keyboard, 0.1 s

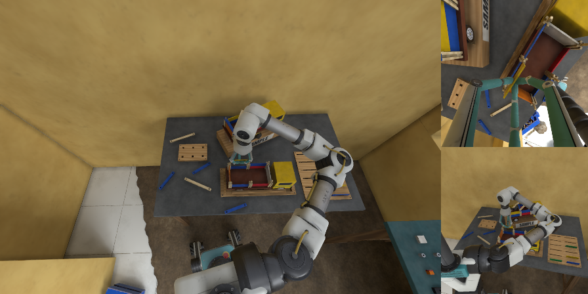R 90 840 398, 0 100 2, 3 2 -100, 0, tips 0 -9 199, 4 3 199, -5 4 199. Base. Camera 1810, 0 87 49, 100 0 0

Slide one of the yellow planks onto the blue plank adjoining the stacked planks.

> a1 f2 s1 x1
